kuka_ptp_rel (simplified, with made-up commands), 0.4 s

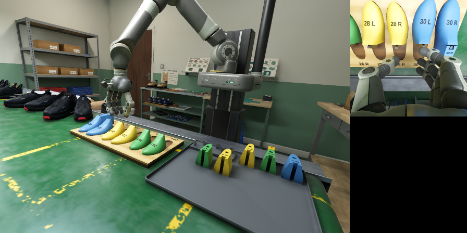R joints 48 42 14 106 -29 39 55, 485 -322 115, 0 -2 -100, 6 -100 2, 47, tips 0 -36 176, 30 33 178, 0 34 178, -30 33 178. Torso joints 853. Base. Camera 966 358 317, -78 -57 -26, -60 80 7

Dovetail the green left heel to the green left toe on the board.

PTP_REL {A1 -8.14, A2 -4.72, A3 0.29, A4 10.75, A5 -0.10, A6 -6.61, A7 13.00}
GRIP(46.4)
